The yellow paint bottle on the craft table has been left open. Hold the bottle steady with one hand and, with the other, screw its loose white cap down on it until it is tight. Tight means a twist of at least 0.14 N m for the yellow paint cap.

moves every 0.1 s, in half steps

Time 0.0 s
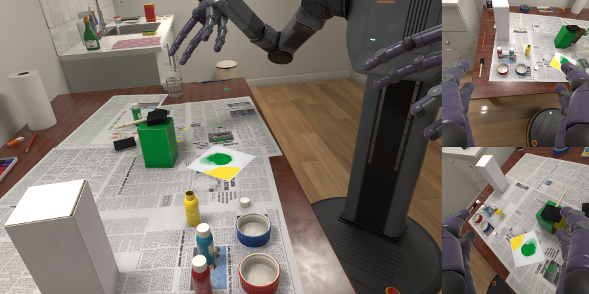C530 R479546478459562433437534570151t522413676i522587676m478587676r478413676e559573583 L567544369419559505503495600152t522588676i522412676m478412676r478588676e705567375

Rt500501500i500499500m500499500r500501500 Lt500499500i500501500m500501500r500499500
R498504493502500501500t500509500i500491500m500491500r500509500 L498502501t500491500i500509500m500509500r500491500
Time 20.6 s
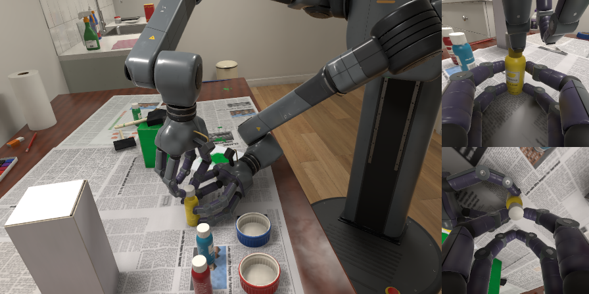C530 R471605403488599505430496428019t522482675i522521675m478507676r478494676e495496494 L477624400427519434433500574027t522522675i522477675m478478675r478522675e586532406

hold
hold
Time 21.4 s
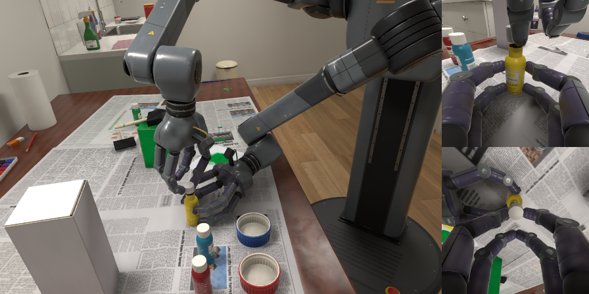C530 R471603403488599506431496428019t522482675i522520675m478507676r478494676e495495495 L477624400427519434433500574027t522522675i522477675m478478675r478522675e586532406

R496482505
R495484503
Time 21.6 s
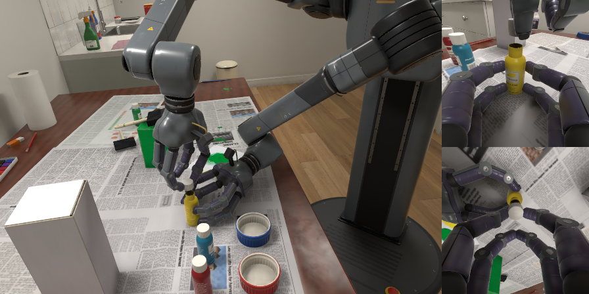C530 R470601404488599505431496428019t522482675i522520675m478507676r478494676e495494496 L477624400427519434433500574027t522522675i522477675m478478675r478522675e586532406

R498490501
hold
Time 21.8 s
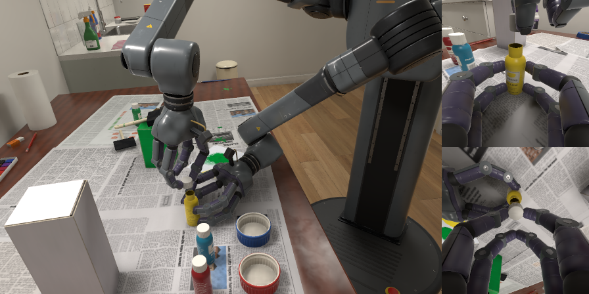C530 R470600404488599505431496428019t522482675i522520675m478507676r478494676e495494496 L477624400427519434433500574027t522522675i522477675m478478675r478522675e586532406

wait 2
R500502500
R502506499
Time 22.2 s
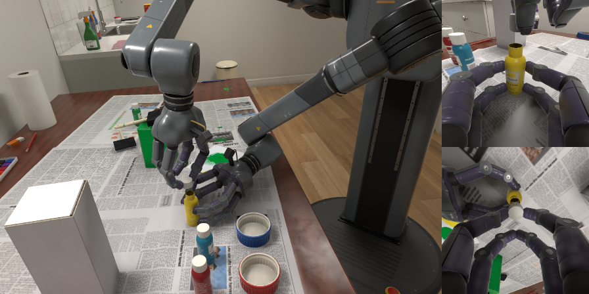C530 R470600404488599506430496428019t522482675i522520675m478507676r478494676e495494496 L477624400427519434433500574027t522522675i522477675m478478675r478522675e586532406

R505508497499500502500
R505508497
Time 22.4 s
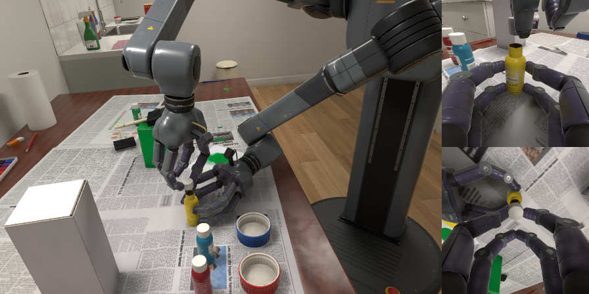C530 R471602404488599506430495428019t522482675i522520675m478507676r478494676e495494496 L477624400427519434433500574027t522522675i522477675m478478675r478522675e586532406

R505508497498500501500
R505508497
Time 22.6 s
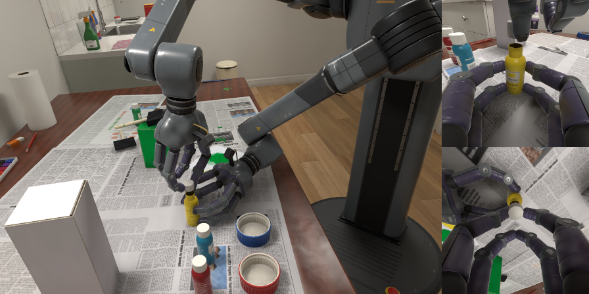C530 R471602403487599505430494428019t522482675i522520675m478507676r478494676e495494496 L477624400427519434433500574027t522522675i522477675m478478675r478522675e586532406

R502508499
R502508501
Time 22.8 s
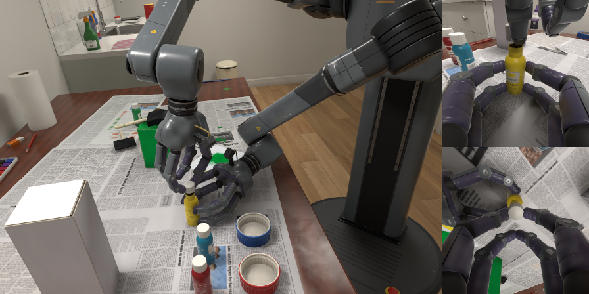C530 R471603403487599504430494428019t522482675i522520675m478507676r478494676e495494496 L477624400427519434433500574027t522522675i522477675m478478675r478522675e586532406

R500510500
R500510500
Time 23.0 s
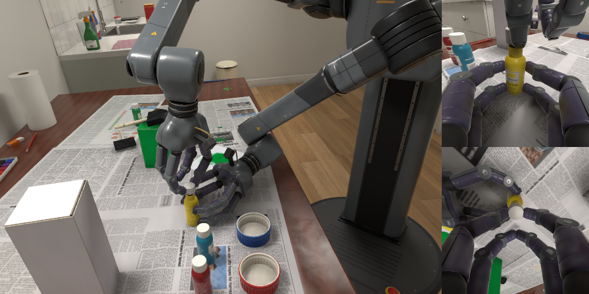C530 R471604403487599505430494428019t522482675i522520675m478507676r478494676e495495495 L477624400427519434433500574027t522522675i522477675m478478675r478522675e586532406

R500510500
R500508500
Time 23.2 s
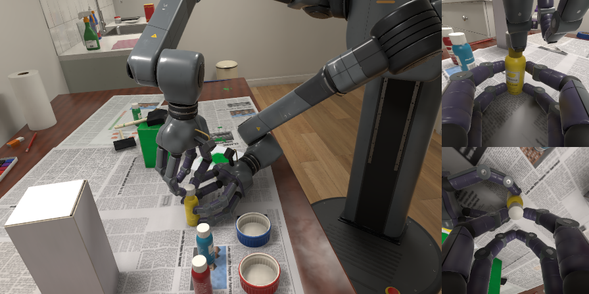C530 R471605403487599505430494428019t522482675i522520675m478507676r478494676e495495495 L477624400427519434433500574027t522522675i522477675m478478675r478522675e586532406

R500508500
R500510500
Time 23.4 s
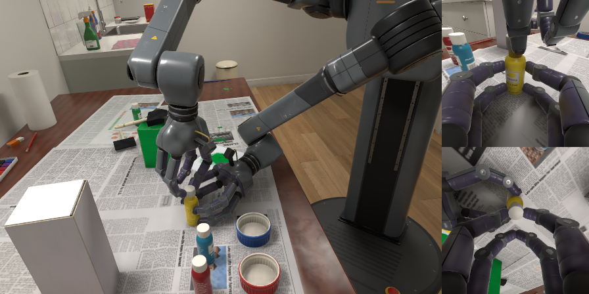C530 R471606403487599504430494428019t522482675i522520675m478507676r478494676e495496495 L477624400427519434433500574027t522522675i522477675m478478675r478522675e586532406

R500510500
R500508500
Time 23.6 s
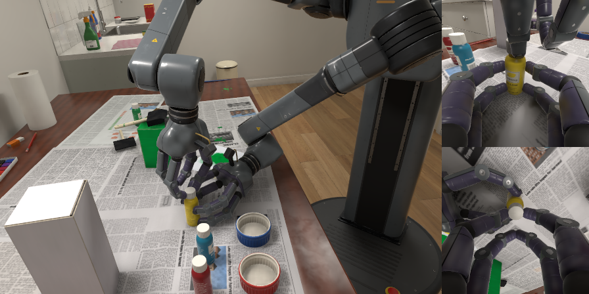C530 R471608403487599505430494428019t522482675i522520675m478507676r478494676e495496494 L477624400427519434433500574027t522522675i522477675m478478675r478522675e586532406

R500506500
hold
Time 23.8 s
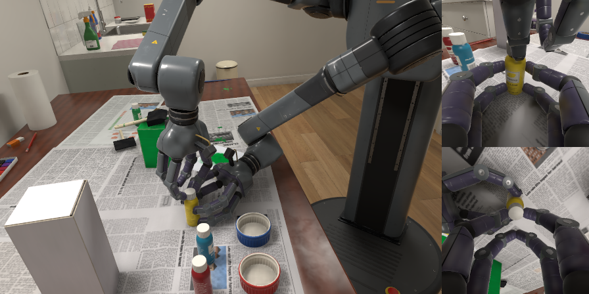C530 R471608403487599504430494428019t522482675i522521675m478507676r478494676e495496494 L477624400427519434433500574027t522522675i522477675m478478675r478522675e586532406

hold
R504504501499520502500
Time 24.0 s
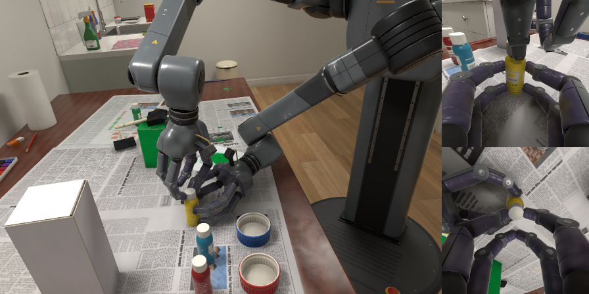C530 R471608403487599505429494430019t522482675i522521675m478507676r478494676e495496494 L477624400427519434433500574027t522522675i522477675m478478675r478522675e586532406

R507504504499544502500
R511504505498564499500e503500490 Li500530487m500527489r500474489
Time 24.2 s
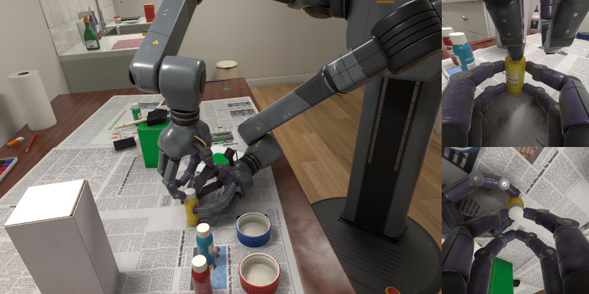C530 R472608404488599507417493445019t522482675i522521675m478507676r478494676e495496493 L477624400427519434433500574027t522522675i522477675m478478675r478522675e586532406

R514504504498580499500e503500488
R516504502498592499500e505500483
